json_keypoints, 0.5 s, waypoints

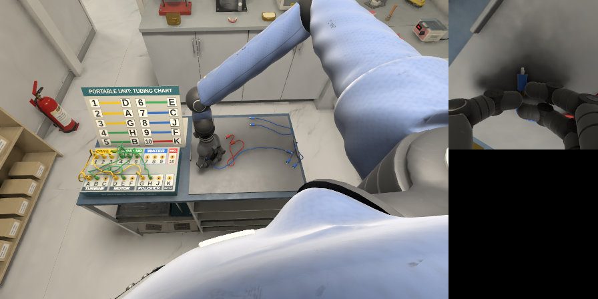R 567 -183 27, -11 -3 -99, 31 -95 -1, 0, tips 0 -13 159, 15 11 161, -15 3 158. Base. Head -25 58. Camera 120 -36 904, 47 -22 -85, -43 -90 0
{"arm": {"points": [580.6, -179.6, 146.3, 564.3, -173.3, 27.1, 570.4, -192.3, 26.9], "thumb": [0.0, -12.7, 158.9], "index": [15.2, 11.2, 161.1], "middle": [-15.2, 3.0, 158.2]}, "base": [0.0, 0.0, 0.000], "head": [-0.441, 1.017]}

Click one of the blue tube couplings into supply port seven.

{"arm": {"points": [563.9, -184.9, 179.9, 547.6, -178.6, 60.7, 553.7, -197.7, 60.6], "thumb": [0.0, -0.9, 151.0], "index": [15.2, -1.7, 154.1], "middle": [-15.2, -3.2, 154.4]}, "head": [-0.439, 1.017]}
